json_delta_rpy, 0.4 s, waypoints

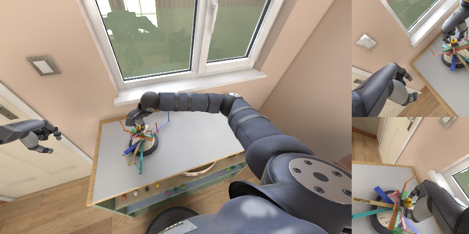R 544 -29 160, 0 -1 -100, 81 58 -1, 17, tips 15 25 124, 15 68 125, 7 45 63, -10 42 56, -22 41 52. L 501 251 270, 2 -1 -100, -94 33 -2, 20, tips 15 -22 125, 15 -72 126, 6 -43 74, -10 -40 66, -21 -39 60. Base. Head -26 46. Camera 123 -36 624, 63 -30 -72, -43 -90 0

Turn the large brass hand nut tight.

{"right": {"position": {"x": 0.8, "y": 0.4, "z": -0.5}, "rotation": {"roll": 0.3, "pitch": 0.3, "yaw": 41.2}, "grip": 0.19, "thumb": {"thumb_x": 0.0, "thumb_y": -1.0, "thumb_z": 0.1}, "index": {"index_x": 0.0, "index_y": 1.3, "index_z": 0.0}, "middle": {"middle_x": -1.0, "middle_y": -0.8, "middle_z": 10.0}, "ring": {"ring_x": 0.0, "ring_y": -1.1, "ring_z": 8.0}, "little": {"little_x": 1.1, "little_y": -1.4, "little_z": 6.2}}, "left": {"position": {"x": 0.2, "y": 0.9, "z": -0.3}, "thumb": {"thumb_x": 0.1, "thumb_y": 0.7, "thumb_z": 0.0}, "index": {"index_x": -0.2, "index_y": -0.2, "index_z": -0.1}, "middle": {"middle_x": -0.1, "middle_y": -0.2, "middle_z": 0.3}, "ring": {"ring_x": 0.0, "ring_y": 0.0, "ring_z": -0.3}, "little": {"little_x": 0.2, "little_y": 0.1, "little_z": 0.0}}, "head": {"pan": -0.2, "tilt": 0.0}}
